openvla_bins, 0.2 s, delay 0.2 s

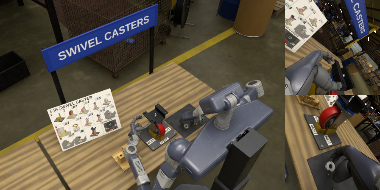R 301 211 1777, 1 70 72, -96 -19 20, 27, tips 15 24 124, 23 66 125, 7 66 125, -10 41 58, -22 41 52. L 13 161 1610, 76 -47 45, 65 47 -60, 70, tips 15 -4 124, 24 -89 126, 7 -89 125, -10 -40 66, -21 -39 59. Base. Camera 1472, -1 -70 -72

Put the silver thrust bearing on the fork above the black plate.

125 110 109 128 129 129 32 128 128 128 128 128 128 128 128 128 128 128 128 128 128 128 128 128 128 128 128 128 185 128 128 128 128 128 128 128 128 128 128 128 128 128 128 128 128 128 128
